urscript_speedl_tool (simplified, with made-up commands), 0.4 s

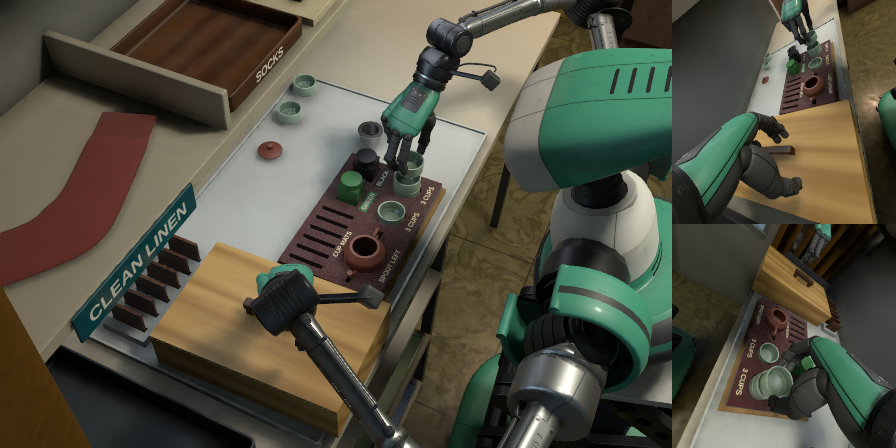R 137 953 982, 1 100 0, -66 0 -75, 44, tips 15 17 124, 24 75 126, 7 75 125, -10 41 57, -21 40 52. L -49 910 606, 0 100 0, 7 0 -100, 62, tips 15 -8 124, 24 -85 126, 6 -85 125, -10 -40 66, -21 -40 59. Base. Camera 1866, 0 76 65, 100 0 0

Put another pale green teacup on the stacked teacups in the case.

right: speedl(in_tool([0.000, 0.002, 0.003, 0.00, 0.00, 0.00]), a=5)
right: rq_move(179)
right: set_thumb([0.000, 0.000, 0.000])
right: set_index([0.000, 0.000, 0.000])
right: set_middle([0.000, 0.000, 0.000])
right: set_ring([0.001, 0.004, -0.002])
right: set_little([-0.002, 0.004, -0.001])
left: speedl(in_tool([0.000, 0.000, 0.000, 0.00, 0.00, 0.00]), a=5)
left: rq_move(91)
left: set_thumb([0.000, 0.000, 0.000])
left: set_index([0.000, 0.000, 0.000])
left: set_middle([0.000, 0.000, 0.000])
left: set_ring([0.000, 0.000, 0.000])
left: set_little([0.000, 0.000, 0.000])
set_base([0.000, 0.000, 0.000])
